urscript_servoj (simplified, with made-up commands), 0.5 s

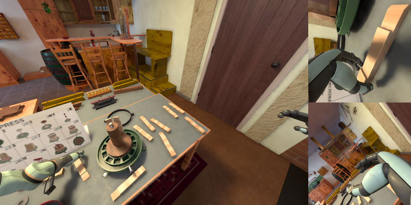R joints -2 40 55 115 142 -88 75, 338 -422 389, 21 98 3, 98 -21 -1, 42, tips 13 12 105, 20 67 105, 6 67 105. L joints 26 92 -70 112 -16 -24 75, 385 434 21, 32 37 -87, -76 65 0, 42, tips 13 -12 104, 20 -68 106, 5 -67 105. Torso joints 249. Base. Head 0 32. Camera 132 -11 629, 78 0 -62, 0 -100 -1
right: servoj([-0.0298, 0.6950, 0.9547, 2.0010, 2.4818, -1.5275, 1.3031])
right: rq_move(121)
right: set_thumb([0.013, 0.012, 0.105])
right: set_index([0.020, 0.067, 0.105])
right: set_middle([0.006, 0.067, 0.105])
left: servoj([0.4600, 1.6046, -1.2287, 1.9503, -0.2762, -0.4146, 1.3097])
left: rq_move(121)
left: set_thumb([0.013, -0.012, 0.104])
left: set_index([0.020, -0.068, 0.106])
left: set_middle([0.005, -0.067, 0.105])
set_torso([0.249])
set_base([0.000, 0.000, 0.0000])
set_head([-0.0020, 0.5597])

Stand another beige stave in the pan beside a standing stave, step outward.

right: servoj([-0.0295, 0.6951, 0.9541, 2.0037, 2.4797, -1.5258, 1.3046])
right: set_thumb([0.013, 0.011, 0.105])
right: set_middle([0.005, 0.066, 0.105])
left: servoj([0.4475, 1.5831, -1.2226, 1.9291, -0.2954, -0.4125, 1.3177])
left: rq_move(164)
left: set_thumb([0.013, -0.019, 0.104])
left: set_index([0.020, -0.060, 0.106])
left: set_middle([0.005, -0.058, 0.105])
set_base([0.000, 0.000, -0.0003])
set_head([-0.0048, 0.5599])
